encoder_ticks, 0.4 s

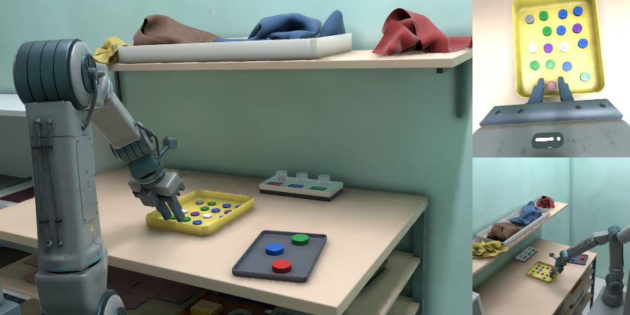R joints -24 -1 1 125 -24 31 44, 481 143 32, 49 -1 -87, -1 -100 0, 28. Torso joints 281. Base. Camera -459 -610 451, 83 51 -24, 51 -86 -6
1771,2038,2054,3471,1770,2402,2548,28,281,0,0,2048

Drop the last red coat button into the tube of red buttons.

1772,2048,2055,3485,1752,2380,2569,28,281,0,0,2048
